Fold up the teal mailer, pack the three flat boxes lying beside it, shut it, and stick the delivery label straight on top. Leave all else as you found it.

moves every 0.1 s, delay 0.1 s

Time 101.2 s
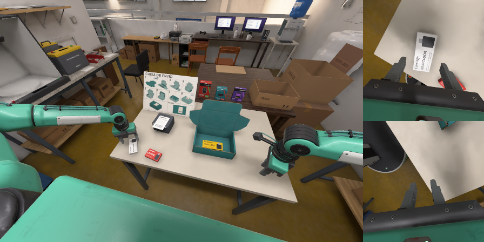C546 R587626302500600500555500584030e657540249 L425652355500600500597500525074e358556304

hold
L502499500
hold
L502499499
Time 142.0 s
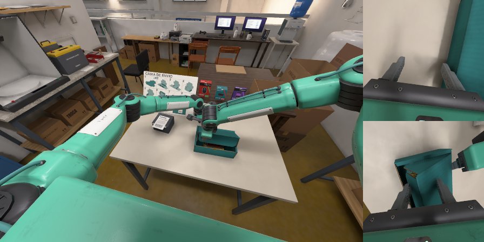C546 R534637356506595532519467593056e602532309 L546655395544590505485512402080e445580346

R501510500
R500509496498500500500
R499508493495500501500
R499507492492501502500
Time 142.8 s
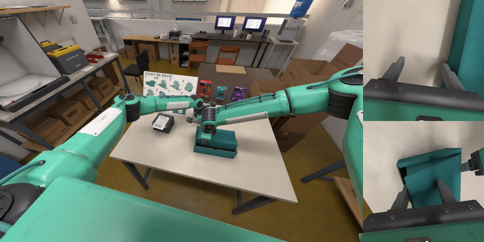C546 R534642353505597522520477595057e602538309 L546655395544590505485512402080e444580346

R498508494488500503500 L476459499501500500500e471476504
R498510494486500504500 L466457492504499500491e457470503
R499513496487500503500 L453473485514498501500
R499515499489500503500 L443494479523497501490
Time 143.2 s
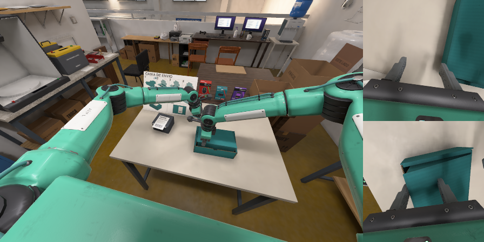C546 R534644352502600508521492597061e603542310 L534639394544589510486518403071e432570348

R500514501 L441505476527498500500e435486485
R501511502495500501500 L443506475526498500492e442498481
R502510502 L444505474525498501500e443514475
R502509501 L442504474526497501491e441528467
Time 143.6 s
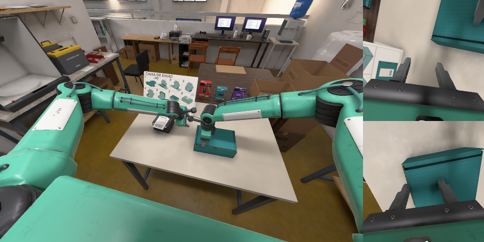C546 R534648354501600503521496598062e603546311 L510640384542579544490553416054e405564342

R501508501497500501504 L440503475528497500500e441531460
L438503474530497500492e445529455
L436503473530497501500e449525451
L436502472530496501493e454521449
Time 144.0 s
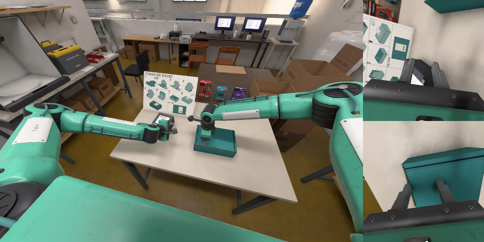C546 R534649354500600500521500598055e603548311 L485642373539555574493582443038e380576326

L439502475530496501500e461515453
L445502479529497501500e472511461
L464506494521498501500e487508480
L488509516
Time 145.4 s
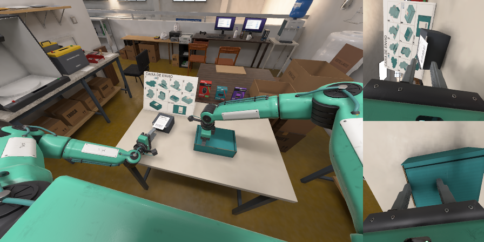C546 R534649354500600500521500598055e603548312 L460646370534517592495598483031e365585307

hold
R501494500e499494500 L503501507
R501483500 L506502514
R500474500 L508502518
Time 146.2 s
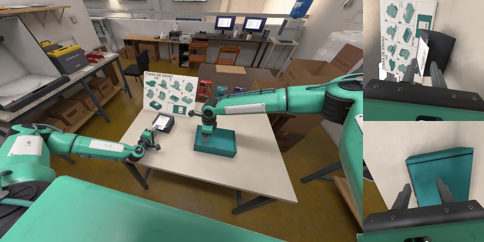C546 R534639354500600500521500598055e605542310 L464648380534517592495598484031e370587311

L502500503500500500500
R500499499
R502499499500501500500 L500501498
R508498501500506500500 L499496496
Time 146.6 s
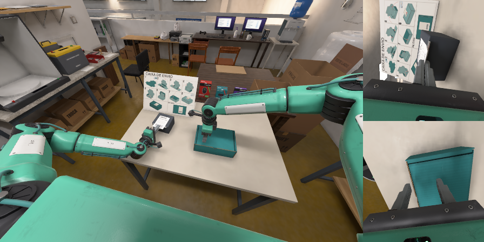C546 R534639354500600500521500598055e605542310 L464647382535517592494599484000e370587312

R516496502500513500495e508496495 L498491494e497493500
R525493504500521500500e513492492 L498485491
R530490505500526500491 L498482491
R535490506500529500500 L497479489
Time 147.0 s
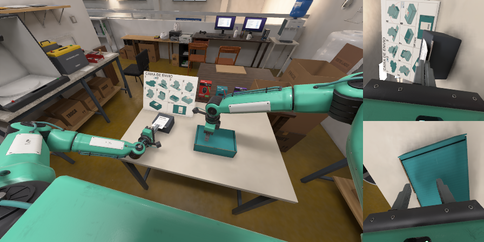C546 R540638355500600500538500593055e608540307 L464644380534517592494598484000e369584311

R537491506500531500488 L496474487
R538490507500532500500e517492488 L496472485
R536490507500530499500e514492489 L496474486
R523493504500519499500 L497483491
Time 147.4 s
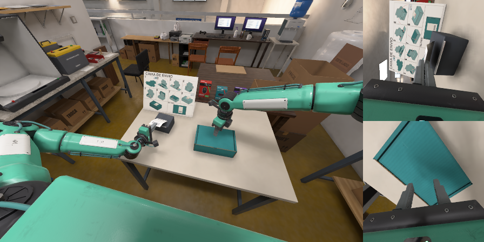C546 R555634358500600500574500568043e616537302 L462634375534518592494598483000e363579307

hold
hold
hold
hold
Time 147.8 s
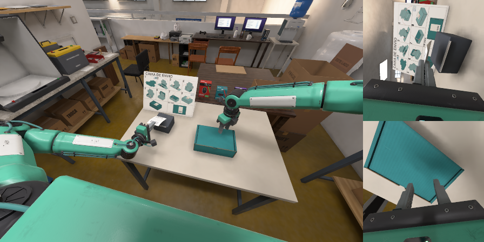C546 R561632360500600500584500554043e619535300 L461630373534518592494598483000e361577305

L501499498
R502499497 L501498497
L501498497
hold
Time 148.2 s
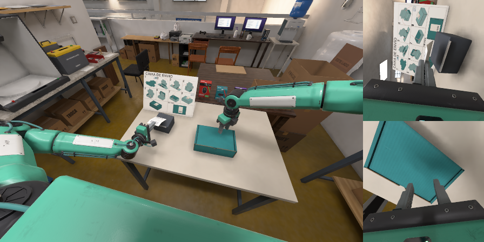C546 R561632360500600500584500554043e619535300 L461630373534518592494598483000e361577305

hold
R507498500500506500500 L519499495500499500500
R515496502500512500495 L539499490e529518529
R524494504500519500500 L557498486500498500500e544526540
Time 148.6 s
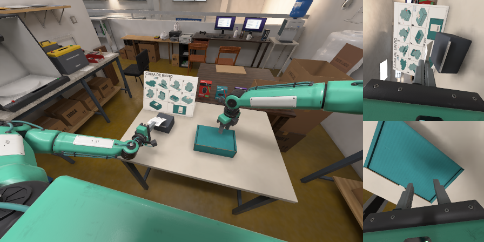C546 R562632360501600500586500552043e620535300 L464630372534518592494598483000e363578307

R530493505500523500497 L566498485501497500500e555533542
R533492505500527500500 L570499483500497500500e565536540
R534491506500528500500 L570498483500497500500e570535535
R533491506500528500500e515506489 L570498483500497501500e574533529
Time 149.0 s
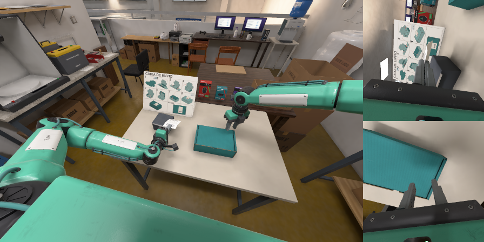C546 R575629362500600500599500517035e625533294 L492630366530517594495598483000e391595326

R530491505500526500495e515510489 L570498483500497501500e577531522
R526493504500521500500 L570498483500497500500e578527515
R519495503501515500500 L569498483500497500500e578524508
R509497501500508499500 L568498483500497500500e577521502
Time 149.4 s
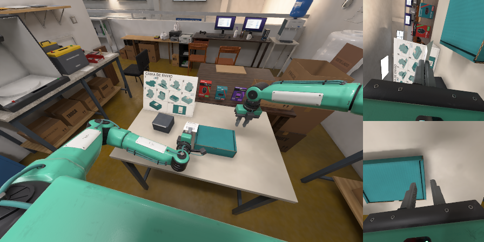C546 R585626365500600500599500486030e630535291 L518629360526518595495598483000e415604333

R502498499500503499500 L566498483500497500500e574516498
L557498486e564511494
L545499488500498499500e550507493
L526499493e528503495
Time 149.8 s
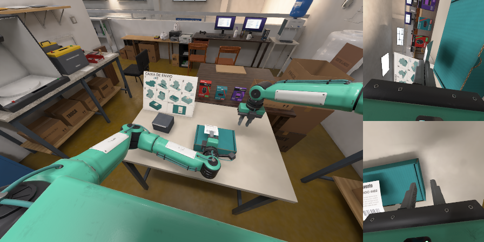C546 R588626365500600500598500478030e630535290 L548629353522518596496598483000e451612331

L508499497500500500500
hold
L497499499
hold
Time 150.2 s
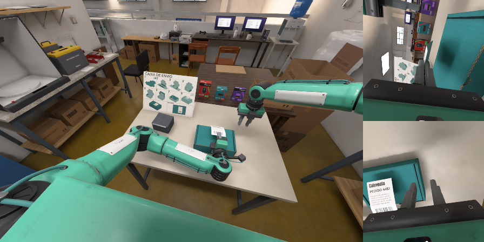C546 R588626365500600500598500478030e630535290 L552629352521518596496598483000e453612331

hold
R499499499 L498499500
R498499500
hold
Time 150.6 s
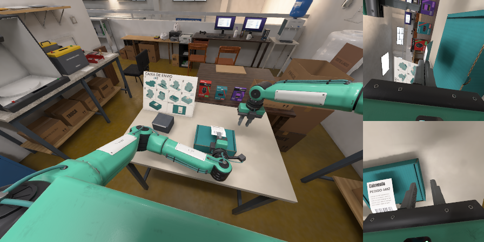C546 R588626365500600500598500478030e630535290 L552629352522518596496598483000e453612331

hold
hold
hold
L499506501
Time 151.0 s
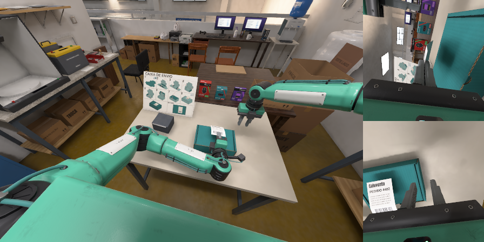C546 R588626365500600500598500478030e630535290 L552629352522518596496598483000e453612331

R496499500 L499514502
R485503502 L499517500
R471508505 L499515497
R457513508 L498513496499499500500
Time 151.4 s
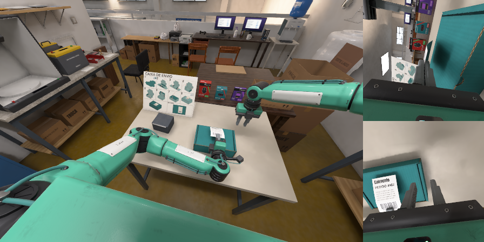C546 R584627366500600500598500478030e629535292 L552634353521518596496598483000e452614330

R449515510e467510528 L498514496
R448517510e464511528 L498513496498500500500
R452519509e465516526 L498511496
R464522506e473518519 L498510496498500501500
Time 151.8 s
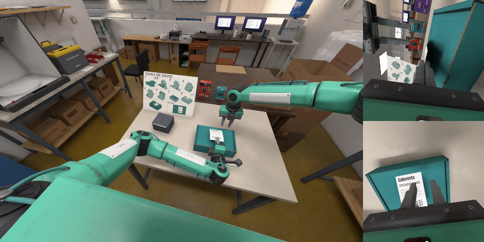C546 R564634371500600500598500478030e617539302 L552640351521520596496598481000e453617327

R478525503e481518513 L499510495497500501500
R491525501e489518508
R497523500e494518505 L499501498
R499516499e496512503
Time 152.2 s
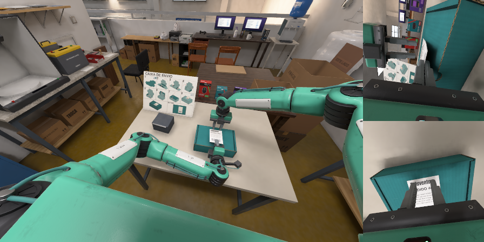C546 R556645372500600500598500478030e608545308 L552644350521523595495597478000e453618326

R499510499
R500506499
R500506499 L499498500500500500513
hold
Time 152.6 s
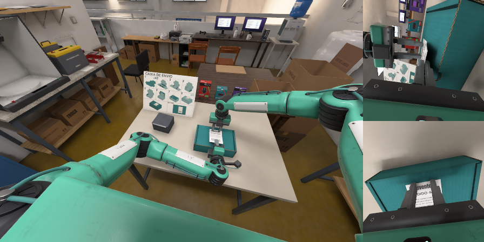C546 R556648373500600500598500478030e607548309 L552644351521523595495597478002e453618327

R500507499
hold
L499500498
L498499492
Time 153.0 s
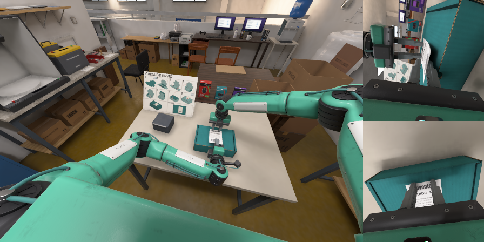C546 R556648373500600501598500478030e607549310 L552644351521523595495597478013e453618327

L497498485
L496497481e502502498
L496497481499500500500
L495497481
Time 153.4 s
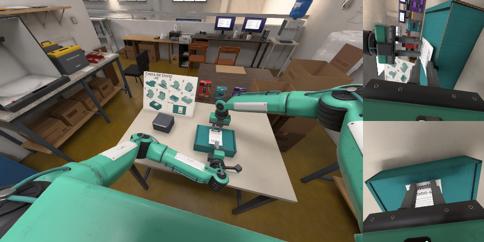C546 R556648373500600501598500478030e607549310 L550643344521523595495597477013e453620326

L495499482499500500517
L497508488498500500500
L499516496496500501500
L500513503
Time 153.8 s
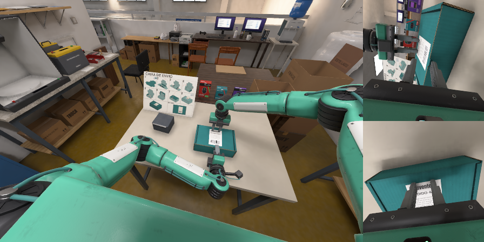C546 R556648373500600501598500478030e607549310 L549645339521525594495597475030e453622324

R499506498 L501505507
R498507491 L501500508
R497507483 L501499507
R495507477 L500499504
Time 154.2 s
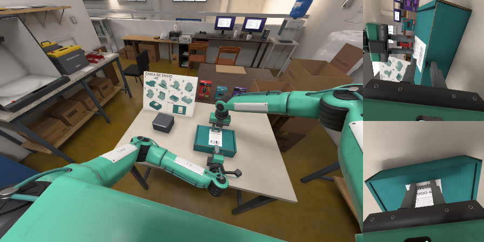C546 R556648372500600501598500478030e608548309 L550647341521527594494596473030e453622323

R495507474 Le501497503
R495507474 L500499502
R495507474e505499497
R494507474e503498498
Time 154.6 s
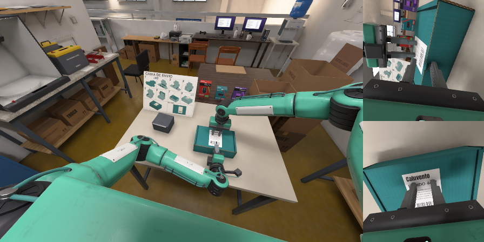C546 R554648364501600502598500478030e611546307 L550647341521528594494596473031e453622324

R494506474
R494506474
R494506474e507508497
R494506474e510514496
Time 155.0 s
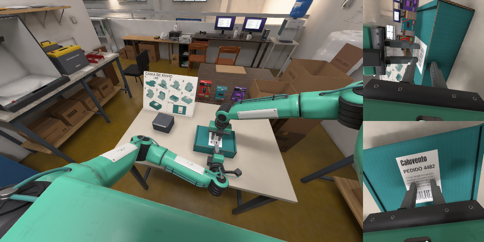C546 R552649355501600502598500478030e613544305 L550647341521528594494596473031e453622324

R495506475e509512496
R496505482
hold
hold
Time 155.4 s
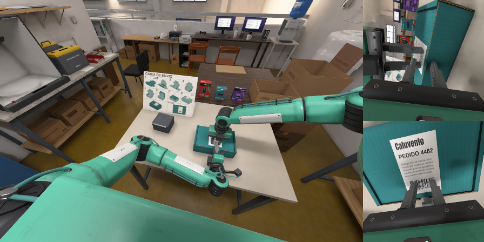C546 R551649350501600502598500478030e616545304 L550647341521528594494596473031e453621324

hold
R501492495 L496496491
R506479493498499501514 L490493482501500500513
R518470490 L479487479
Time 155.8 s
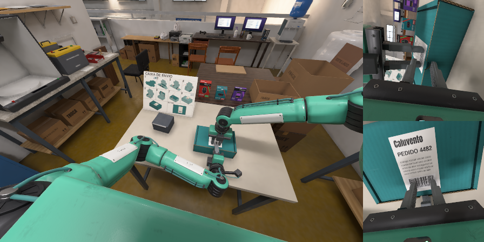C546 R552645348500600501598500479038e618543302 L548646337521528594494596473038e452622323

R531470483499500500520e528481476 L467481485500500499520e477495506
R539473481e532481470 L461478492e465498503
R541475480500500500514e533485466 L458478496500499500513e456509492
R542477480e533488464 L457478498e451519480
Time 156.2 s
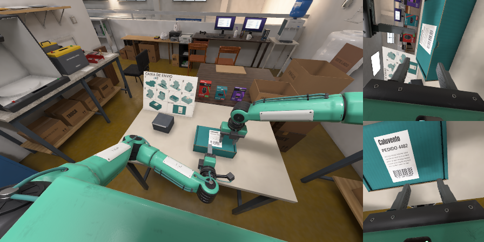C546 R565636342500600500598500479068e627537294 L535639334521528594494596473068e443622325

R541478481500500499508 L459478498501500500509e451520475
R535480483 L465481498e459515477
R526484486e521502473 L472485499e469509482
R515491493499500500500 L483491500e482504489
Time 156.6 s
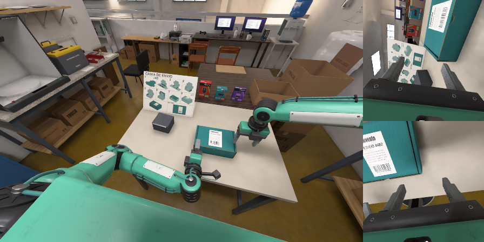C546 R581627335500600501598500479080e640532278 L520631334521528594494596473080e424629316

hold
R500500500
hold
hold
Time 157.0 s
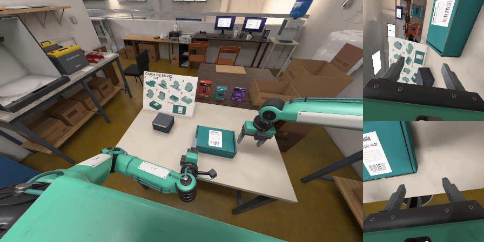C546 R583626334500600500598500479080e644533274 L517630334521528594494596473080e420630313

hold
hold
R499499499
hold
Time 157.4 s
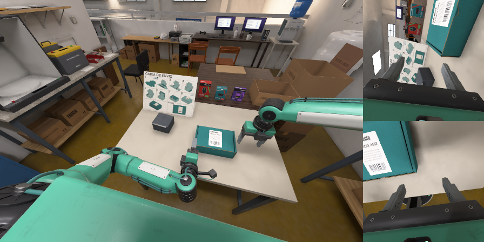C546 R583626334500600500598500479080e644533274 L517630333521527594494596473080e420630313

hold
hold
hold
hold
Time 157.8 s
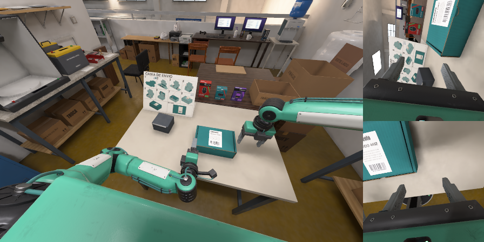C546 R583626334500600500598500479080e644533274 L517630333521527594494596473080e420630313

R499499499
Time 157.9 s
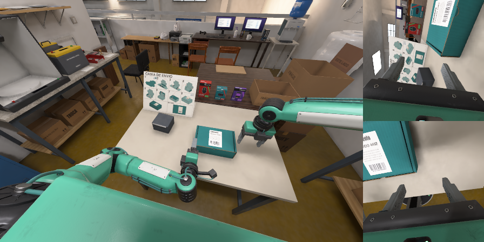C546 R583626334500600500598500479080e644533274 L517630333521527594494596473080e420630313

done
